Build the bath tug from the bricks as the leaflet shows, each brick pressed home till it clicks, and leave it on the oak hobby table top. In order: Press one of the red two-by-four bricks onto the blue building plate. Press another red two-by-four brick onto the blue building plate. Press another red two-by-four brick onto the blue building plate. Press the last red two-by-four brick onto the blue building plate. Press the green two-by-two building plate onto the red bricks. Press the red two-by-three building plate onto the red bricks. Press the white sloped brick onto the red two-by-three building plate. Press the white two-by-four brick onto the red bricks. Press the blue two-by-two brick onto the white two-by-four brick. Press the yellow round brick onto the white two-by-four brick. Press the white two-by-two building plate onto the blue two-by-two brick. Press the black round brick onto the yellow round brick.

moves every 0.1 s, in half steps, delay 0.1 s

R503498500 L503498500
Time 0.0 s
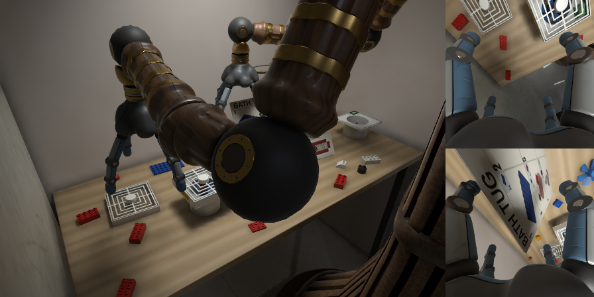C532 R515612505500600500433500426195t500390679i609500679m500609679r391500679e619548513 L457602401500600500567500574195t500610679i610500679m500390679r390500679e514544314

Li503500499r497500499
Li513500495r487500495
Li523500489r477500489
Li529500483r471500483
Li522500484r478500484
Li511500491r489500491
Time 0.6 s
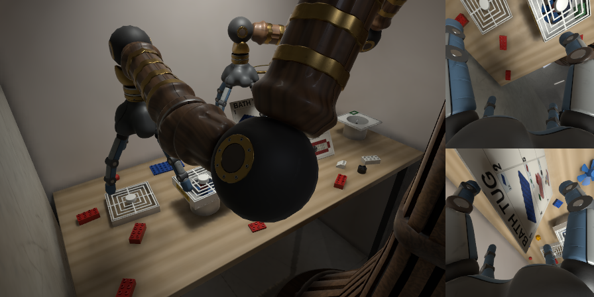C532 R515612505500600500433500426195t500390679i609500679m500609679r391500679e619548513 L457602401500600500567500574195t500610679i641500662m500390679r359500662e514544314

Li505500496r495500496
hold
Li506500495m500501500r494500495
R503494500 L501502501500502500500t500494500m500506500
R503484500 L499508501500506500500t500488500m500512500
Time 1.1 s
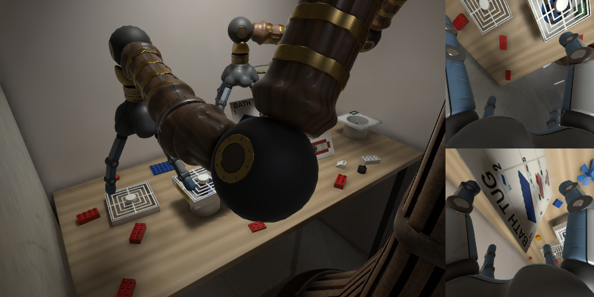C532 R515611505500600500433500426195t500390679i609500679m500609679r391500679e619548513 L457602401500600500568500574195t500608679i645500658m500393679r355500658e514544314

R503460500 L489524503500516500500t500489500m500511500
R503430500 L479544508500528500500t500491500m500511500
R501416496 L472556509500534500500t500494500m500511500
R500416486e477476528 L472558509501536501500t500495500m500511500e462482508
R493436458e467462541 L479546508500528503500t500494500m500511500
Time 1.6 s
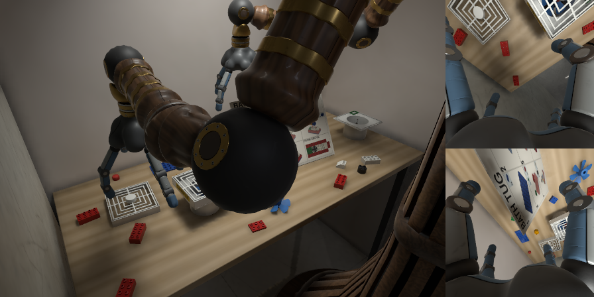C532 R515594504500600500432500426195t500390679i609500679m500609679r391500679e617544517 L450615403501600500584500554161t500592679i646500657m500412679r354500657e507541315

R486462421e454452547 L489526503500518503500t500493500m500511500
R481492395e440456532 L496510502501508501500t500492500m500511500
R478514380e438482494 Lt500492500m500511500
R476536379e443508461 Lt500492500m500512500
R479556388 Lt500492500m500512500
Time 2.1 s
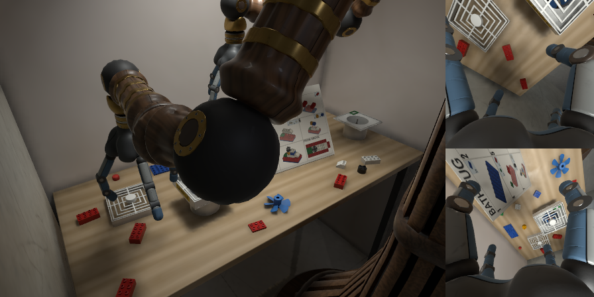C532 R509593476500600501432501426195t500390679i609500679m500609679r391500679e602538520 L448619404500600500588500547132t500580679i646500657m500429679r354500657e504540316

R486564418 Lt500492500m500512500
R496564455 L504498501t500492500m500512500
R499552483 Lt500491500m500512500
R503532497 Lt500489500m500513500
R504512501 Lt500488500m500513497
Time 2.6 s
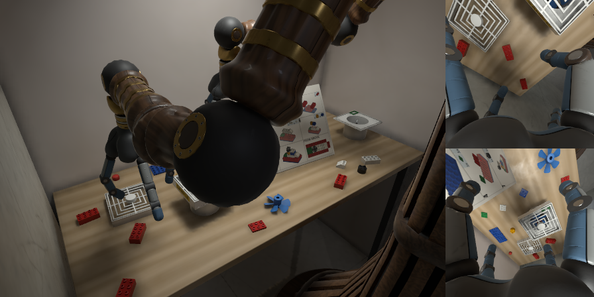C532 R506608464500600500433500426195t500390679i609500679m500609679r391500679e599542511 L448619404500600500588500547094t500564679i646500657m500450679r354500657e505540316

R503502500 Lt500488500m500513492
Lt500487500m500511489
Lt500487498m500512487
Lt500487492m500504493
Lt500488489m500504496
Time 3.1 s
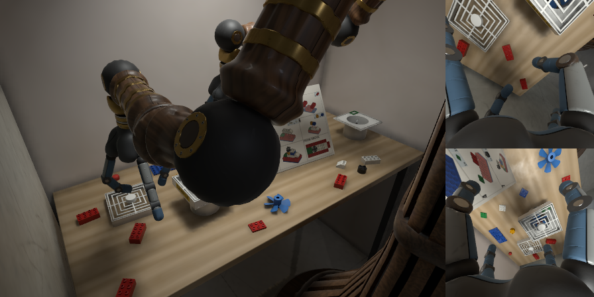C532 R506608464500600500433500426195t500390679i609500679m500609679r391500679e599543511 L448619404500600500588500547058t500544676i646500657m500466664r354500657e505540316

Lt500490488m500503498
R507498501 L506496500t500491494m500501499
L506496500i498500502m500510494r502500502
Lt500503502i499500500m500501500r501500500
Lt500500497
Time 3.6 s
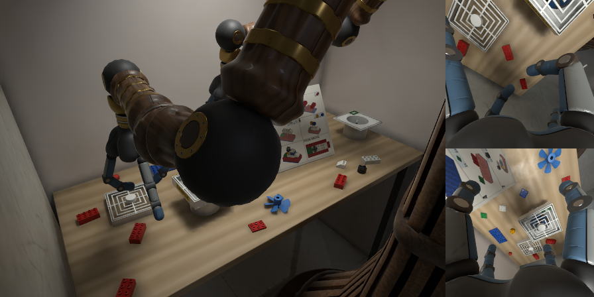C532 R507608464500600500433500426195t500390679i609500679m500609679r391500679e600543511 L448619404500600500588500547041t500533666i645500659m500473660r355500659e505540316

Lt500498497i501500499r499500499
R503498500i501500500r499500500 Lt500495497i503500498m500506497r497500498
Ri507500497r493500497 Lt500490494i500500499m500517489r500500499
Ri517500492r483500492 Lt500483488i495500504m500525482r505500504
Ri526500486r474500486 Lt500485489i492500506m500519486r508500506
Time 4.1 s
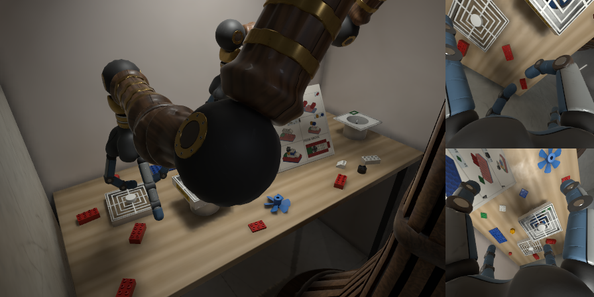C532 R507608464500600500433500426195t500390679i617500676m500609679r383500676e600543511 L448619404500600500588500547016t500522657i641500662m500486652r359500662e505540316

Ri525500485r475500485 Lt500492495i492500506m500508496r508500506
Ri519500486r481500486 Lt500499501i492500506m500500503r508500506
Ri511500491r489500491 Li492500505r508500505
Li492500505r508500505
Li492500505m500499500r508500505
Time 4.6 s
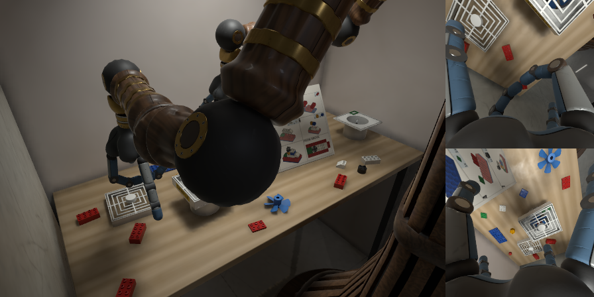C532 R507608464500600500433500426195t500390679i645500658m500609679r355500658e600543511 L448619404500600500588500547002t500515653i628500671m500493650r372500671e505540316

Lt500513509i499500501m500480513r501500501
Lt500514509i516500489m500479513r484500489
Re500504494 Lt500513507i520500485m500481510r480500485
Re508520474 Lt500506502i516500488r484500488
Re514532456
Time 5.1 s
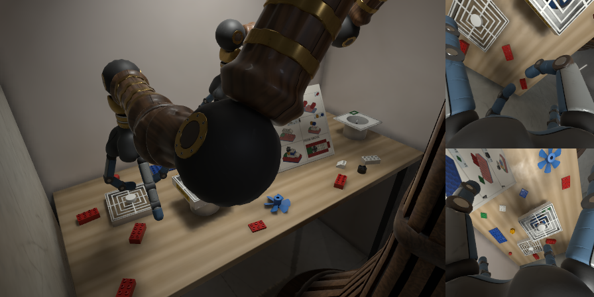C532 R506608464500600500433500426195t500390679i646500657m500609679r354500657e601545509 L448619404500600500588500547040t500530663i643500660m500471663r357500660e505540316

Re515534449
Re514532447
Re511530447
Re510526449
Re508522450
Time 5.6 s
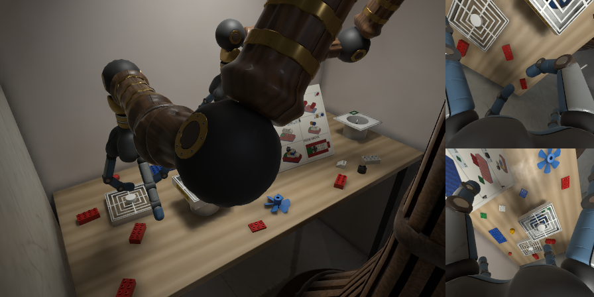C532 R507608464500600499433500426195t500390679i646500657m500609679r354500657e605554494 L448619404500600500588500547042t500531663i646500657m500469663r354500657e505540316

Re507520452
Re504516455
Re503514459
Re501512460
Re500510462
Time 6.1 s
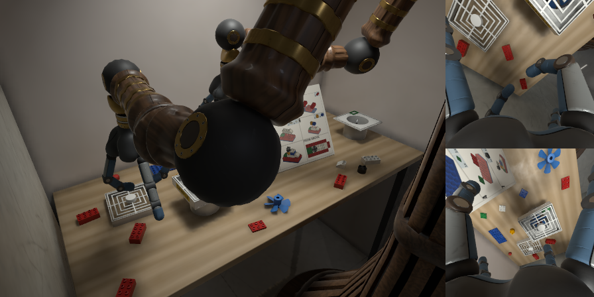C532 R507608464500600499433500426195t500390679i646500657m500609679r354500657e608559482 L448619404500600500588500547042t500531663i646500657m500469663r354500657e505540316

Re500508465
Re500508467
Re499506472
Re498504473
Re496504475
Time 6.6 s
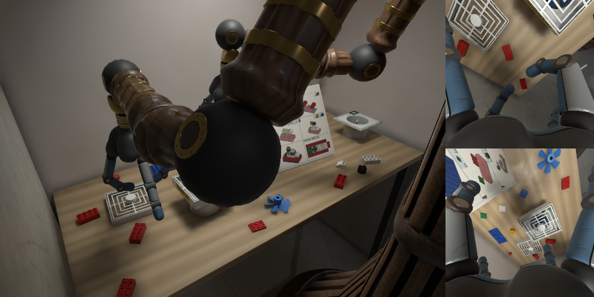C532 R507608464500600500433500426195t500390679i646500657m500609679r354500657e608561472 L448619404500600500588500547042t500531663i646500657m500469663r354500657e505540316

hold
Re497500492
hold
hold
hold
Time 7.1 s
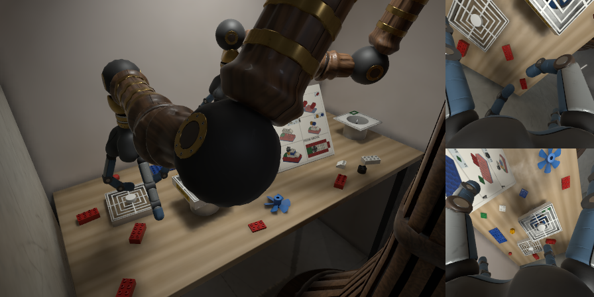C532 R507608464500600500433500426195t500390679i646500657m500609679r354500657e608561469 L448619404500600500588500547042t500531663i646500657m500469663r354500657e505540316

B500504495
B499514483
L503498500 B498526468
B498537455
B498543448
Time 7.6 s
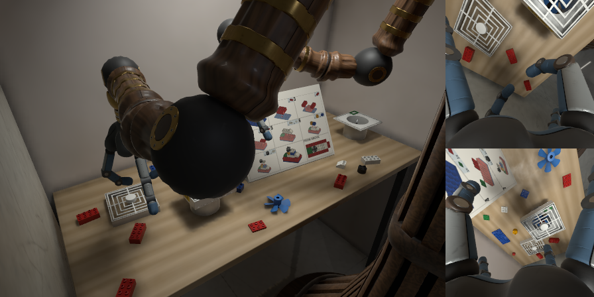C532 R507608466500600500426500432195t500390679i646500657m500609679r354500657e608561462 L444618411499600500592501539042t500531663i646500657m500469663r354500657e492540318

B498545446
B498541451
B498533460
B499521473
R510498503 B500508488
